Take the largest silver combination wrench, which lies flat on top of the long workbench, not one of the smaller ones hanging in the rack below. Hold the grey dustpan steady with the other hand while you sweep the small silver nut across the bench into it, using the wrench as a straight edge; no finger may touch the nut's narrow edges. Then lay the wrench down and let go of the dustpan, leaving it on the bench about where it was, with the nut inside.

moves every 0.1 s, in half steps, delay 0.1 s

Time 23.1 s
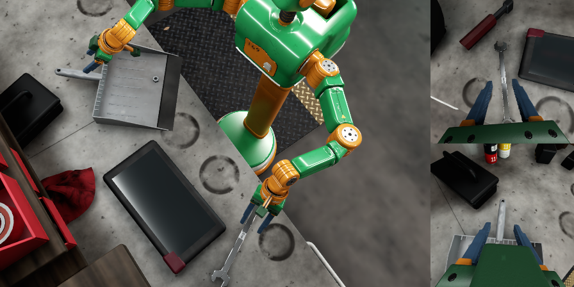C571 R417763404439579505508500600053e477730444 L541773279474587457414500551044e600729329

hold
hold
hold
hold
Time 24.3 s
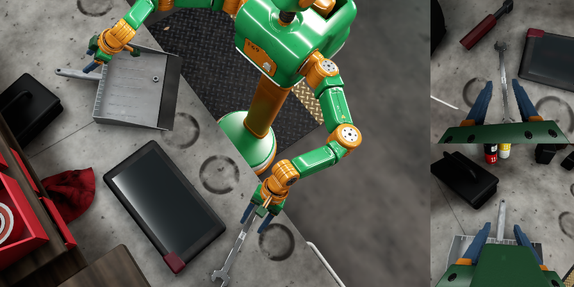C571 R416763404439579506509499600053e477729444 L541773279474587458414500551044e600729329

done
